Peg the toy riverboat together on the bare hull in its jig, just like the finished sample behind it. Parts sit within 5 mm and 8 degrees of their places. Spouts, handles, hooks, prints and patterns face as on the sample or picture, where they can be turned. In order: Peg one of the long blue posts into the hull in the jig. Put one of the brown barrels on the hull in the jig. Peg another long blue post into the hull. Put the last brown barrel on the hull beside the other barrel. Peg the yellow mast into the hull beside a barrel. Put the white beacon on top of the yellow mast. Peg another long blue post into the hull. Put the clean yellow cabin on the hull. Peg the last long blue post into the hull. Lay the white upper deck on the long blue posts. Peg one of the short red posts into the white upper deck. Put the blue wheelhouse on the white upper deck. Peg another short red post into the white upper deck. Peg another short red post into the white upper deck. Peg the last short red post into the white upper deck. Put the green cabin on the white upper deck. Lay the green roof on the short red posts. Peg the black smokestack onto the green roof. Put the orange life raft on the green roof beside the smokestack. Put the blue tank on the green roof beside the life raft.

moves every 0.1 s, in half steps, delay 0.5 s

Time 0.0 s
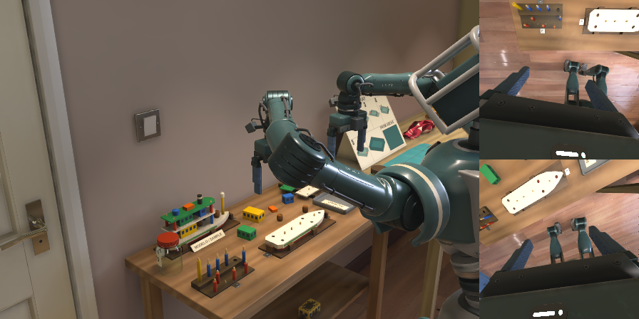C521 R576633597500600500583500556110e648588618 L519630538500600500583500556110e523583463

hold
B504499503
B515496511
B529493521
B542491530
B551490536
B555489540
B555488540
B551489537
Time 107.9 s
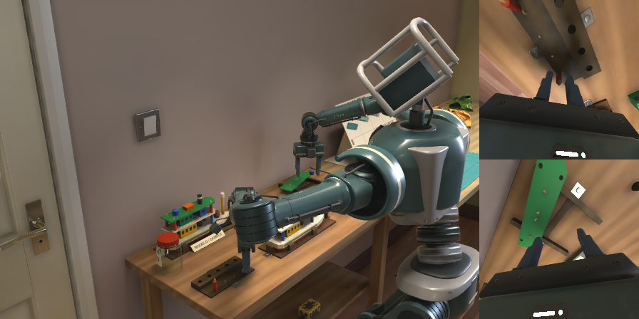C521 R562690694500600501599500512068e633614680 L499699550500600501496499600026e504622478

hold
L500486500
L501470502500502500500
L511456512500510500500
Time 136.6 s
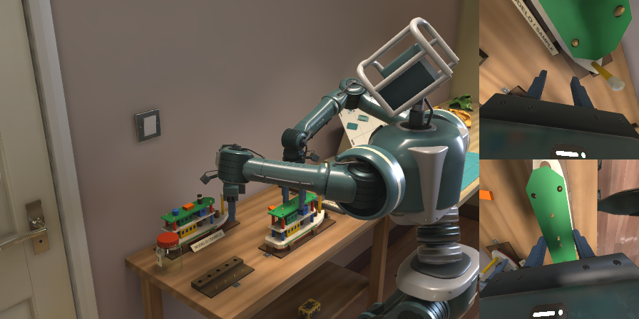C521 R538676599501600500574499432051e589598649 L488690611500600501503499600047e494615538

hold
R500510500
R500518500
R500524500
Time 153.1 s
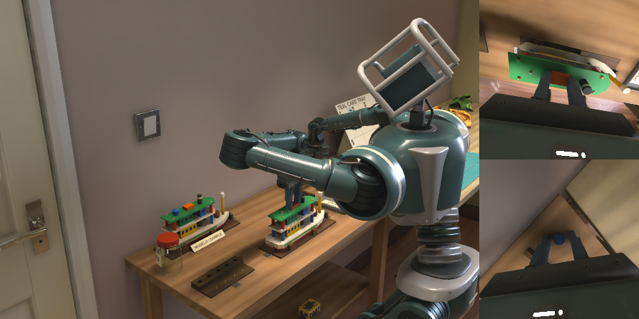C521 R571703731495599515596500529038e631626680 L537675598500600501568499573031e496604537

hold
hold
hold
R499488498 L500508500500500500510
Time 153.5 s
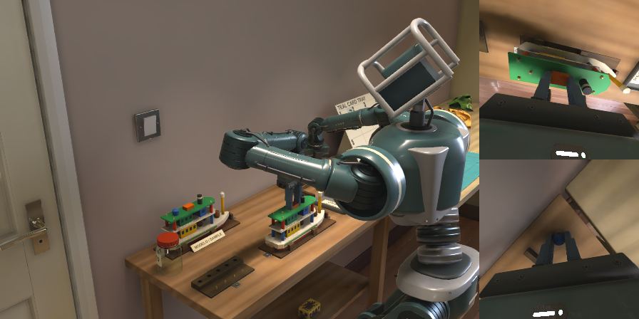C521 R571703731495599515596500529021e631626680 L537675598500600501568499573031e496604537

R497476490 L500502500
R491466469500496500500 L500500500
R484462443499494498500
R475460421499492498500 L500490500
R472462406500490500500 L500484500
R471466400500490500500 L500474500
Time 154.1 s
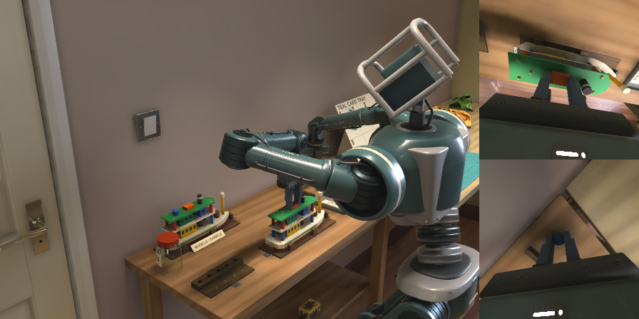C521 R570701730495599515596500529020e632624680 L537676598500600501568500573040e496604538

R470468398498490501500 L499464498
R469472399497488499500 L495468494
R468472397499488498500e483470493 L492476488
R468474397500490500500 L484486477
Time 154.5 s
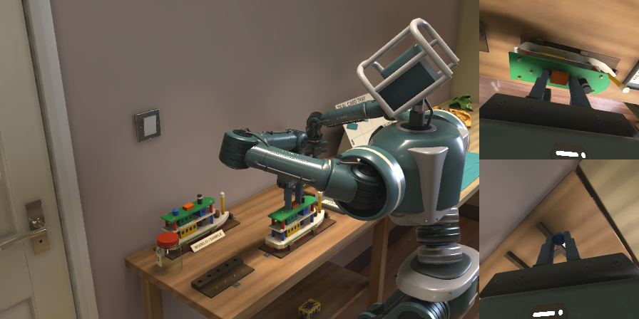C521 R566692714495599516594500535020e637616681 L537674598500600501568499573041e496604537

R468474397498490501500 L475496464
R469476399497488499500 L466506452
R468476397499488498500 L460514444e495508428
R469476395500490500500 L458518440498500501500e495516424
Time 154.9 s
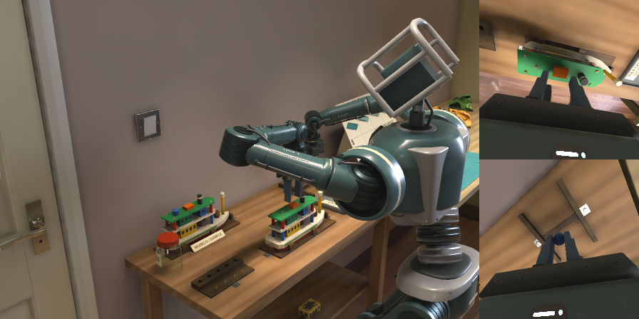C521 R559685691493599515590499543020e635610680 L536667597500600501568499573041e496601534

R470476397500490500500 L457518441e497522420
R469476399500488500500 L458522440
R468478397500488500500 L457524439
R468478397498490501500e439478464 L458526440
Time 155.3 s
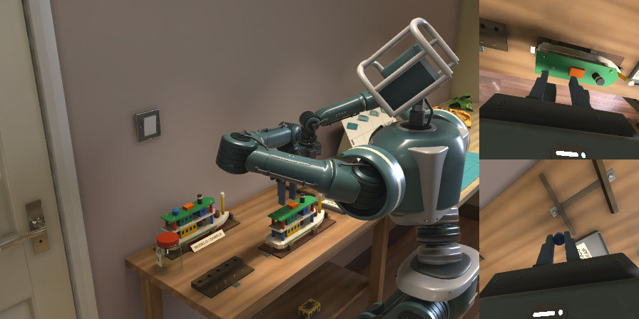C521 R552680669493599514586499551020e628606677 L529668587500600501568499573041e494602521

R470478397498490501500 L457528441
R470480397500488500500 L457530443
R468482397500488500500 L460532444
R468482397500490500500 L462534448
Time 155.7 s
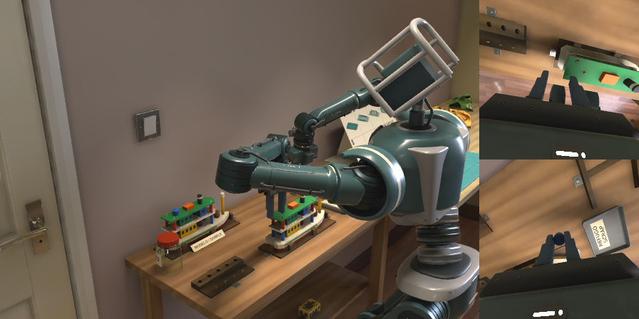C521 R545674646491599514582499558020e615602672 L519672574499600501569500573041e495608503

R469482395500490500500 L466538452
R468486397500488500500 L475538464
R469492399498488501500 L484536477
R472498411498490501500 L490528489
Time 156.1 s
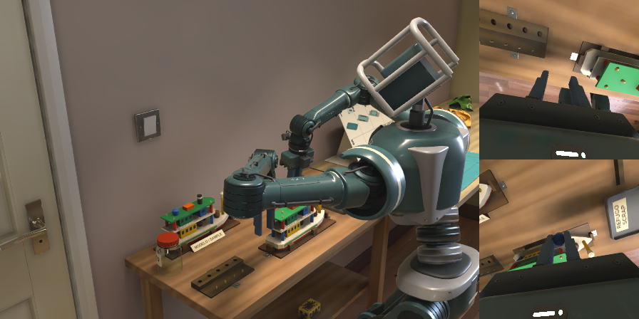C521 R538670623490599513577499564020e601598662 L510679561500600501569500573041e499615487

R477506429500492500500e465502444 L496520497
R486514455
R494518479498498501500
R498512492
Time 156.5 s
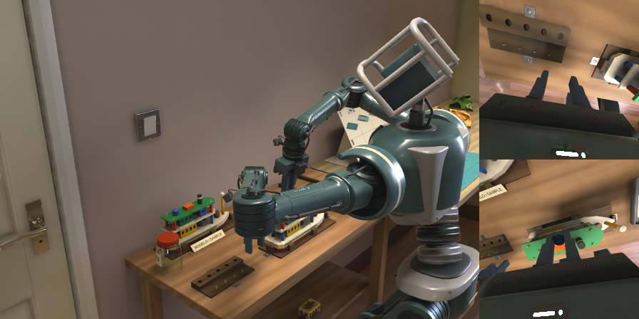C521 R531667599489599512571499571020e588597647 L504687552499600500569500573041e504620478

R499504498
hold
hold
hold
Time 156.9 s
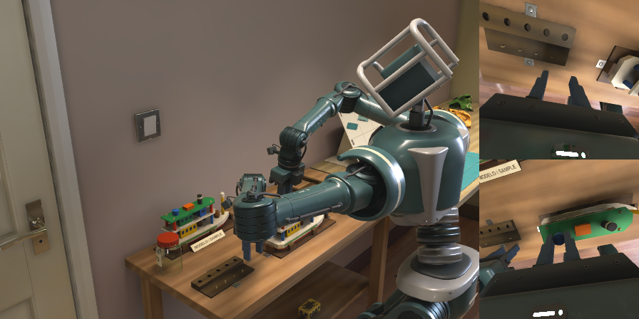C521 R528669588489599511568499573020e582599639 L504690552499600500568500573041e504621478

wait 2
R501510502501500502500
R501518502504500503500
R501522502
R500522500
R500522500
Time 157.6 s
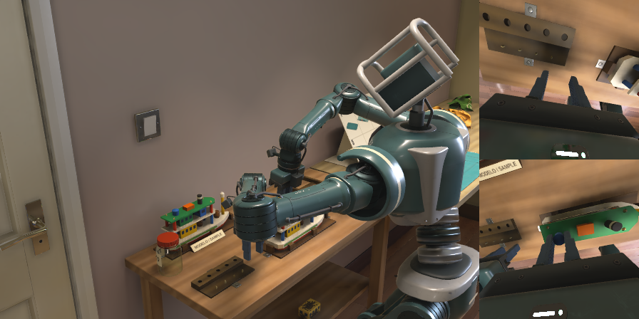C521 R528670588488599511568500573020e582599639 L504690552499600500568500573041e504621478

R500522500
R501522502
hold
hold
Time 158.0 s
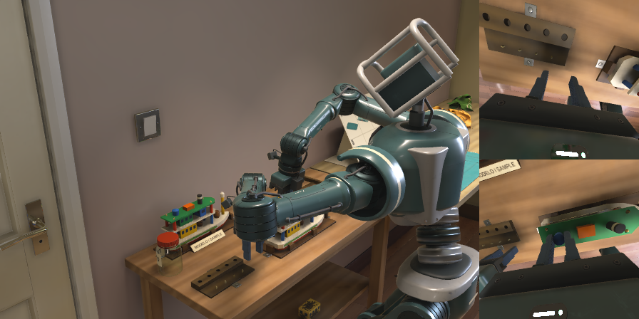C521 R528673588487598512568500573020e581600638 L504690552499600500568500573041e504621478

hold
hold
R501508502500500500512
R500502500
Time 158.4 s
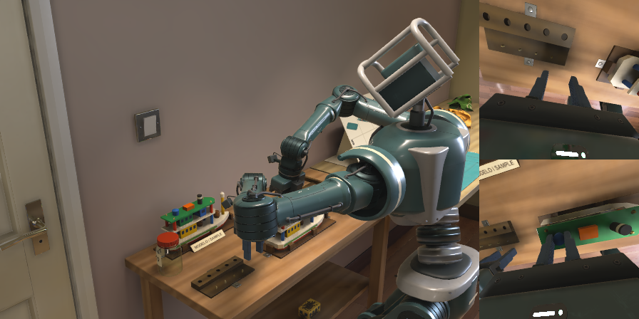C521 R528675588486598512568500573020e581601638 L504690552499600500568500573041e504621478

hold
R500496500
R500486500
R501474502
R510460506499500498500
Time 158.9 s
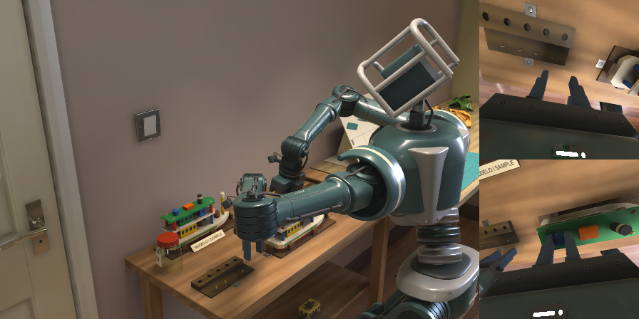C521 R528675588486598512568500573030e581601638 L504690552499600500568500573041e504621478

R522448511498500496500
R537438524495500496500
R550432533494500492512
R560430539493500490500
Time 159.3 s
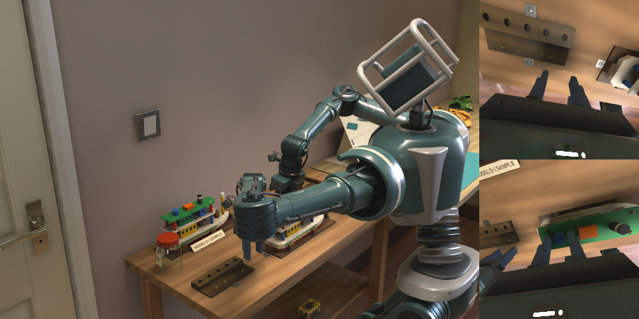C521 R528672588487598512568500573032e582600639 L504690552499600500569500573041e504621478

R564432541493500490500
R563440540493498490500e558476547
R559452537493498490500e552482541
R547474530493500490500e542494535
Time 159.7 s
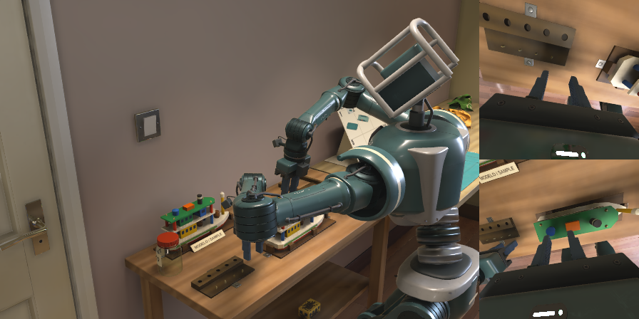C521 R536659593490599509568500573037e589594646 L504690552499600500568500573041e504621478

R533496521
R520514512498500496500
R507520505
R501514502
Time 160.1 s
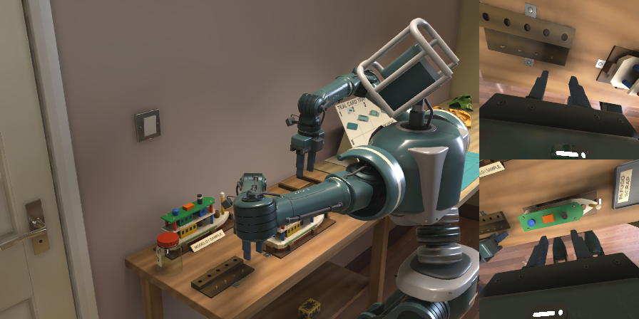C521 R549646602497600504567500574044e601589656 L504690552499600500568500573041e504620478

hold
hold
hold
hold
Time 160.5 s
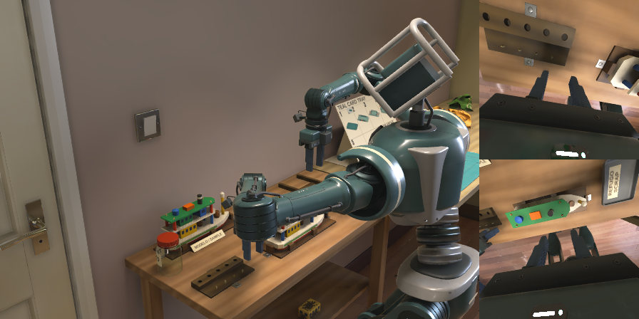C521 R554647605500600501567499574044e605590660 L504690552499600500568500573041e504620478

hold
hold
hold
hold
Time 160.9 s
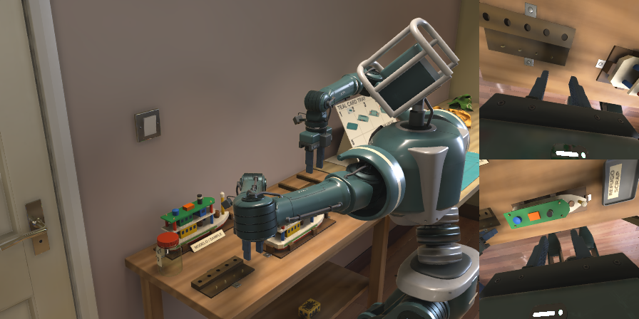C521 R554648605500600501567499574044e605590660 L504690552499600500568500573041e504620478

hold
hold
hold
hold
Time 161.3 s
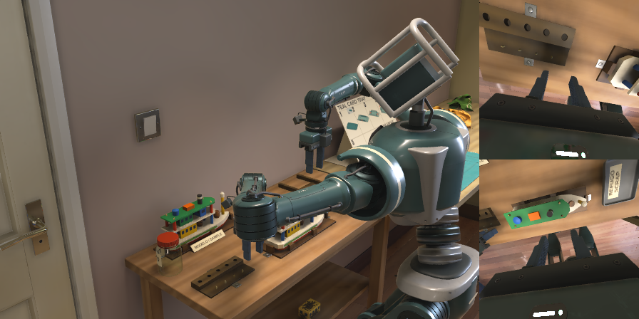C521 R554648605500600501567499574044e605590660 L504690552499600500568500573041e504620478

done
